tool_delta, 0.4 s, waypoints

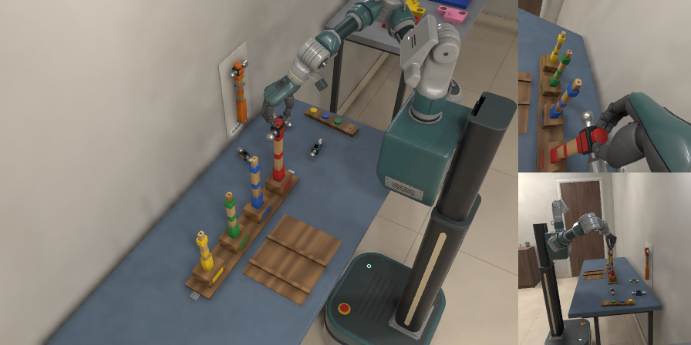R 16 986 1095, -4 100 -1, -94 -4 -34, 20, tips 15 28 125, 23 63 126, 6 63 126, -10 43 56, -22 42 51. Base. Camera 1304, -3 74 67, 100 4 0

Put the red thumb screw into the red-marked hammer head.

R500500506500500500485t500510498i499495498m500495498r500500500l500500500 B500500500
